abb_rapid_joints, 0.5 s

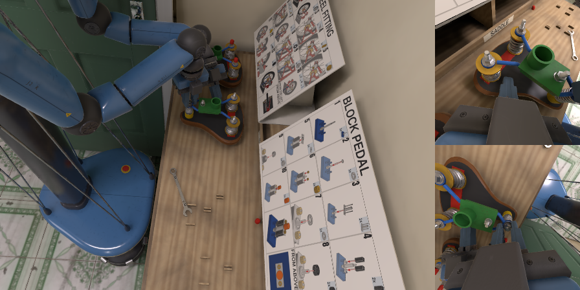R joints -41 12 94 0 -107 101, 402 67 127, 0 0 -100, -86 -51 0, 18. L joints 8 -2 88 46 -71 -78, 500 118 66, 37 -64 -68, -87 -50 -1, 0. Torso joints 815. Base. Camera 432 -544 865, 7 52 -85, 99 3 11
T_ROB_R: MoveAbsJ [-41.2,12.4,94.5,0.1,-106.8,100.7], vmax, fine, tool0;
T_ROB_R: g_MoveTo 18.0;
T_ROB_L: MoveAbsJ [7.5,-1.7,87.8,46.0,-70.8,-77.5], vmax, fine, tool0;
T_ROB_L: g_MoveTo 0.0;
Set_torso [815.0];
Set_base [0.0,0.0,0.0];

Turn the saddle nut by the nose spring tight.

T_ROB_R: MoveAbsJ [-41.1,12.4,94.3,0.1,-106.7,32.9], vmax, fine, tool0;
T_ROB_L: MoveAbsJ [7.4,-1.6,87.2,45.6,-70.7,-77.5], vmax, fine, tool0;
T_ROB_L: g_MoveTo 0.3;
Set_base [0.1,0.0,0.0];
